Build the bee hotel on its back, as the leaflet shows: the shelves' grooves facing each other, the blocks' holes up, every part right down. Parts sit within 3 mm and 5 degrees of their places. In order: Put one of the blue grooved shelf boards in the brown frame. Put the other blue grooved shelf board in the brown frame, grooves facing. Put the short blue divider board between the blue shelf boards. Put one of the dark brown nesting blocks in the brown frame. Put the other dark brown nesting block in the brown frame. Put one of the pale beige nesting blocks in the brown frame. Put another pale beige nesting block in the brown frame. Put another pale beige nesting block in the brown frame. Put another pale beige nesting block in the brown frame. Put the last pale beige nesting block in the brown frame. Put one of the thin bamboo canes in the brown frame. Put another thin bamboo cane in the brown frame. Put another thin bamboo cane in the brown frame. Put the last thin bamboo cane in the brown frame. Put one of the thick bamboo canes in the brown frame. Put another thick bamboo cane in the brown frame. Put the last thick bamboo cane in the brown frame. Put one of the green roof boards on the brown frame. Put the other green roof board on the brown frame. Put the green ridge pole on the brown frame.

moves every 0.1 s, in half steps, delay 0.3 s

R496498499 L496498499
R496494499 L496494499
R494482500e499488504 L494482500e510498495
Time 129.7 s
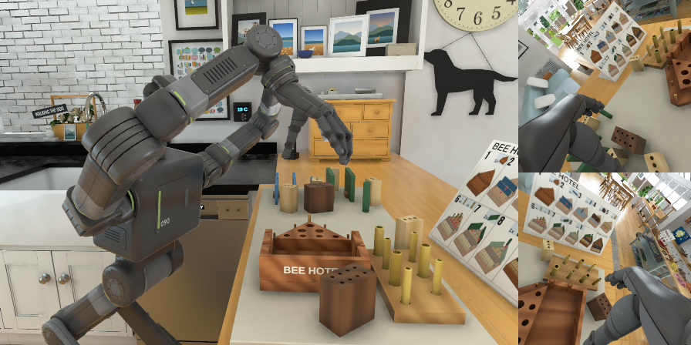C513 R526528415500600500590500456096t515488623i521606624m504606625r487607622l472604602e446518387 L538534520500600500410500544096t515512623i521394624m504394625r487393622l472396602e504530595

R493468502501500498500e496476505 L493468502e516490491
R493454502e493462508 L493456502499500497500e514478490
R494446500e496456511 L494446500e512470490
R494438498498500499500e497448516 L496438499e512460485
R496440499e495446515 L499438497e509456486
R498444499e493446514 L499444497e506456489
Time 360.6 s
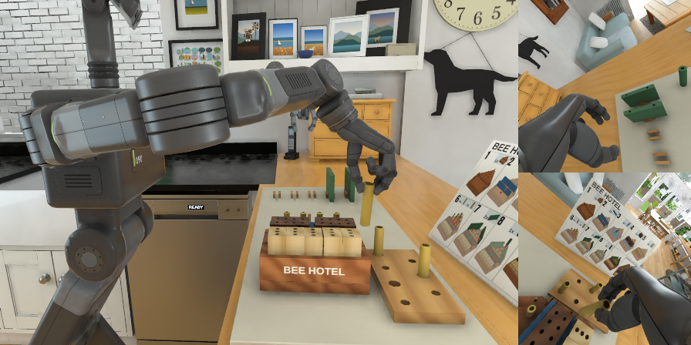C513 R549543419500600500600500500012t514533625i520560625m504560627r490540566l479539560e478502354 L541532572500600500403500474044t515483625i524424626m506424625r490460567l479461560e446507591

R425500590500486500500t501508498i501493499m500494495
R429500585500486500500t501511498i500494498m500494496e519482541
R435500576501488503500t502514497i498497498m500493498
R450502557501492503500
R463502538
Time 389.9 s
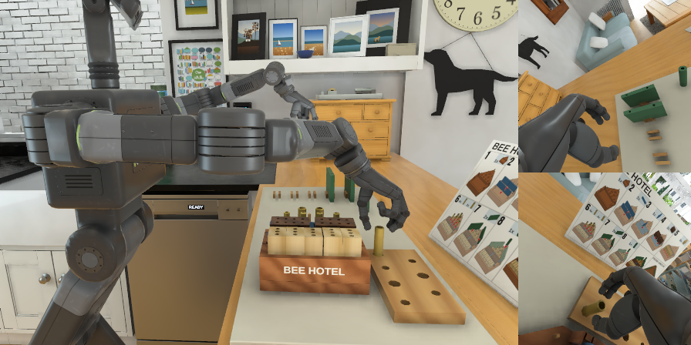C513 R566574433500600499600500492036t515521624i524572625m506572625r490540566l479539560e489516374 L541532572500600500403500474044t515483625i524424626m506424625r490460567l479461560e446507591

hold
Rt501512500i498491501m497490501
hold
Ri498491500m498489500
Ri499492499m500493499
Rt500502500
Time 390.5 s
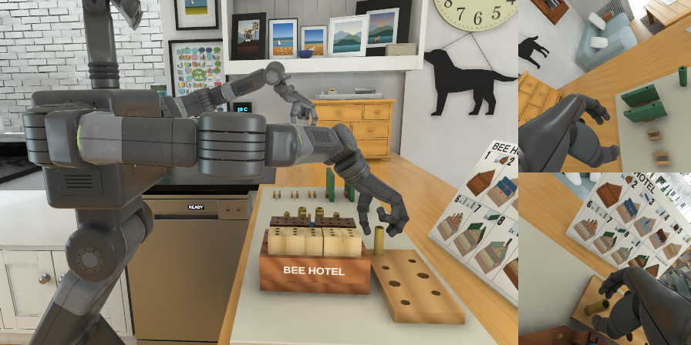C513 R566575433500600499600500492021t516529625i522566626m504565626r490540566l479539560e489516374 L541532572500600500403500474044t515483625i524424626m506424625r490460567l479461560e446507591

Rt500504500i499494499m501494499
Rt500506499i499493498m501493498
Rt500509498i499492498m501493498
Rt501512497i499491498m500493497
Rt501515496
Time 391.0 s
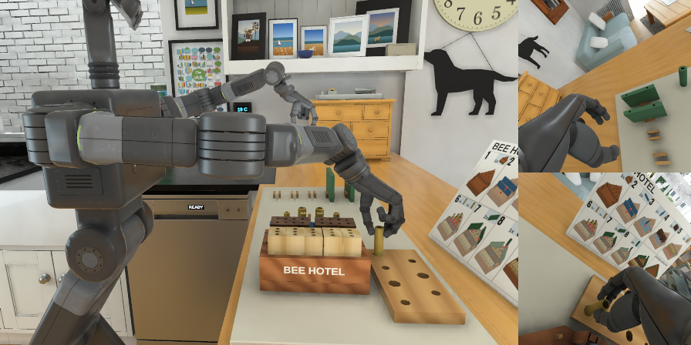C513 R566575433500600499600500492013t516531625i521559626m504558626r490540566l479539560e489516374 L541532572500600500403500474044t515483625i524424626m506424625r490460567l479461560e446507591

Rt501518494m500495496
hold
hold
R497480497
R497456497
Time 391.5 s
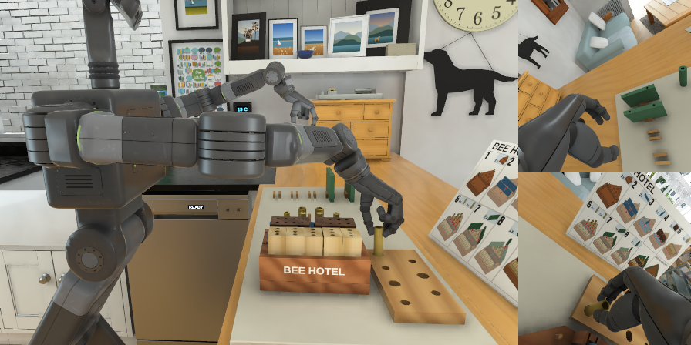C513 R566575433500600499600500492011t516532625i521558626m504558625r490540566l479539560e489516374 L541532572500600500403500474044t515483625i524424626m506424625r490460567l479461560e446507591

R496422499
R493400502500498500500
R481386512500496500500
R462388523500494500500
R439408540500490500500
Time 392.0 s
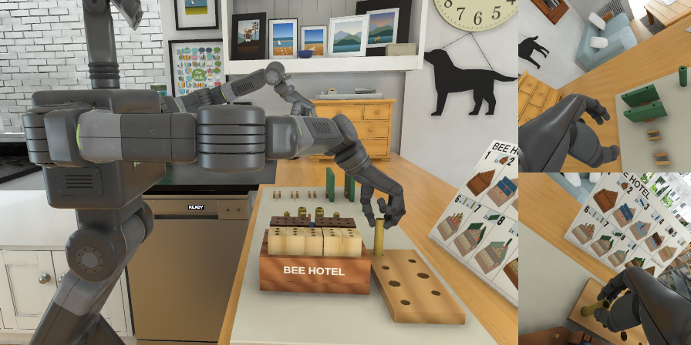C513 R566563433500600499600500493011t516533625i521559627m504559625r490540566l479539560e489510373 L541532572500600500403500474044t515483625i524424626m506424625r490460567l479461560e446507591

R419432554499486502500
R407462564499482502500
R401484569499482502500
R401498569502482501500
R408502563502484501500
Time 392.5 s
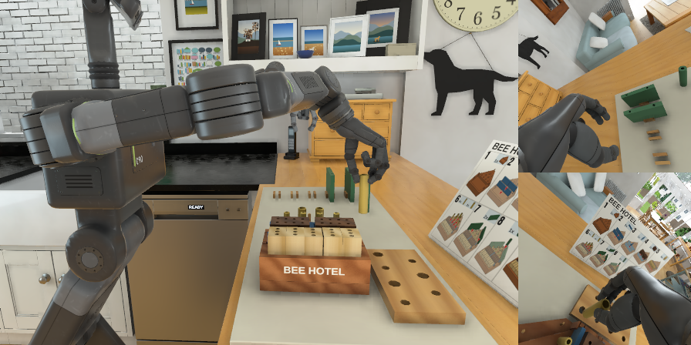C513 R553544441500600499600500500011t516533625i521559627m504559625r490540566l479539560e487499373 L541532572500600500403500474044t515483625i524424626m506424625r490460567l479461560e446507591

R428502548502486501500
R448504532499490502500
R474502514
R488500504
hold
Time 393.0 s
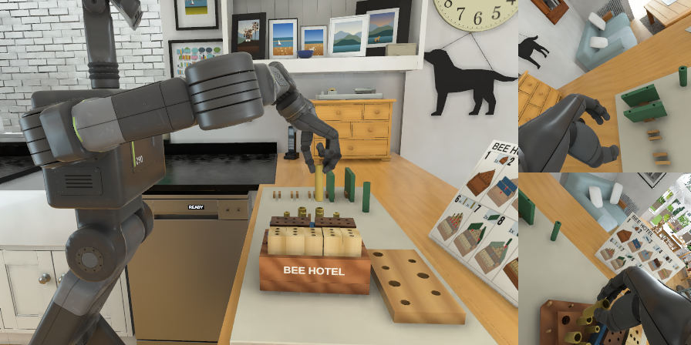C513 R533544456501600500599499514011t516533625i521559627m504559625r490540566l479539560e488498375 L541532572500600500403500474044t515483625i524424626m506424625r490460567l479461560e446507590

hold
R499500497506500500500
R497506497509500499500
R498524495511500498500
R497542497511500500500
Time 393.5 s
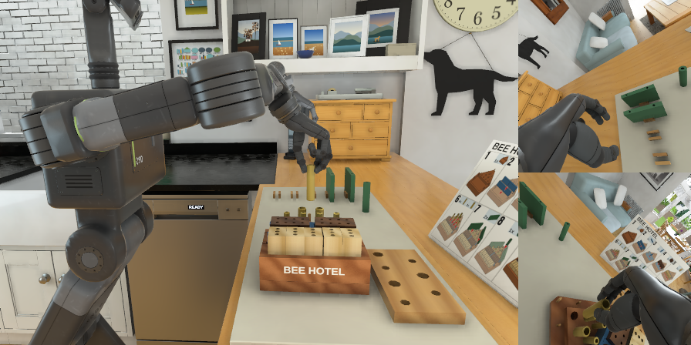C513 R531544458500600500599500515011t516533625i521559627m504559625r490540566l479539560e488498376 L541532572500600500403500474044t515483625i524424626m506424625r490460567l479461560e446507590

R497556497
R497558497503500499500
R496550499
R496536499
R496518499
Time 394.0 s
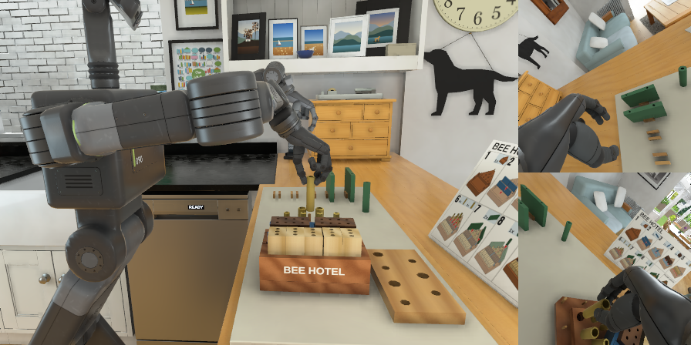C513 R531554458500600507599499515011t516533625i521559627m504559625r490540566l479539560e488505372 L541532572500600500403500474044t515483625i524424626m506424625r490460567l479461560e446507590

hold
R499500497
R499498497
hold
hold
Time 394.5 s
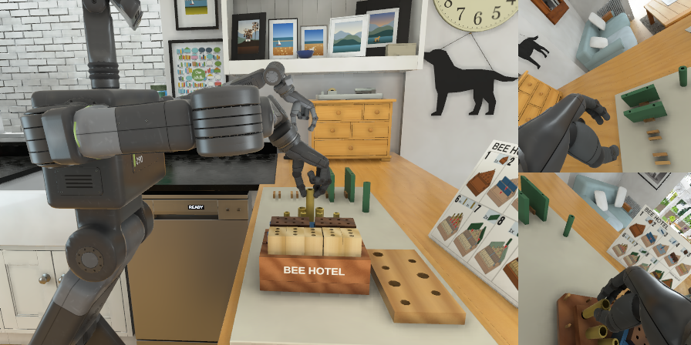C513 R531559458501600507599498515011t516533625i521559627m504559625r490540566l479539560e488508372 L541532572500600500403500474044t515483625i524424626m506424625r490460567l479461560e446507590

hold
R499500497
R499502497
R499504497
hold
R497504497
R497504497
hold
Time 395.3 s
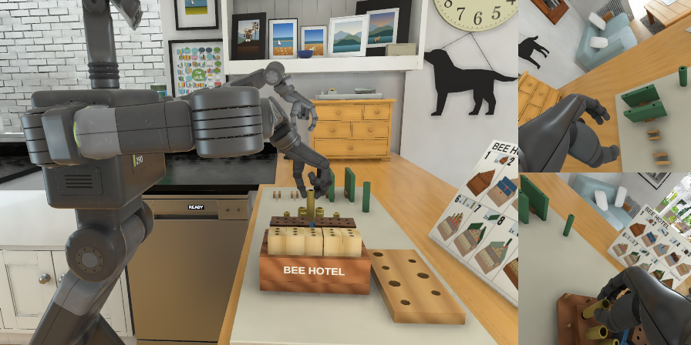C513 R531560458501600507599498515011t516533625i521559627m504559625r490540566l479539560e489508372 L541532572500600500403500474044t515483625i524424626m506424625r490460567l479461560e446507590

R498500499
R498502499
hold
R497502497
hold
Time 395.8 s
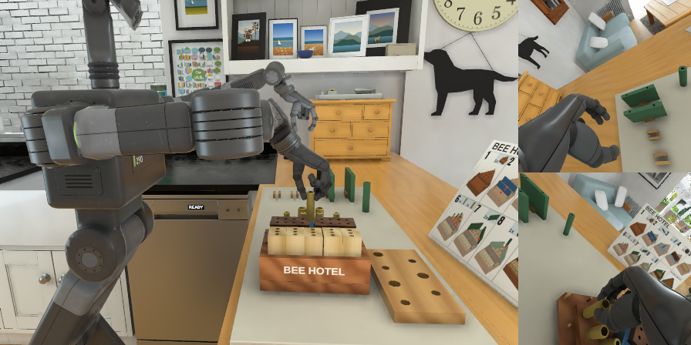C513 R531561458501600507599498515011t516533625i521559627m504559625r490540566l479539560e489509372 L541532572500600500403500474044t515483625i524424626m506424625r490460567l479461560e446507590

R497502497
hold
R498502499
R498504499
R499508497
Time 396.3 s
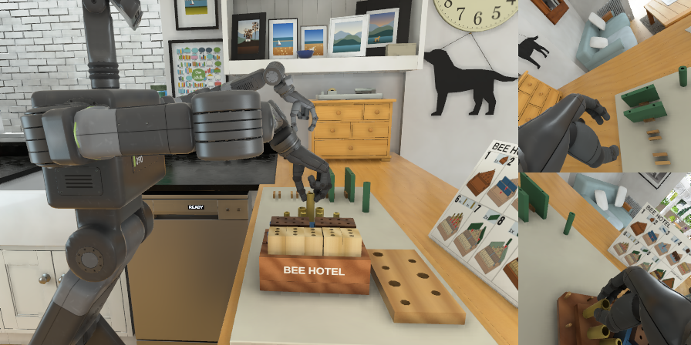C513 R531562457501600507599498515011t516533625i521559627m504559625r490540566l479539560e489509372 L541532572500600500403500474044t515483625i524424626m506424625r490460567l479461560e446507590

R497510497
R497510497
R496510499
R498510499
R498510499
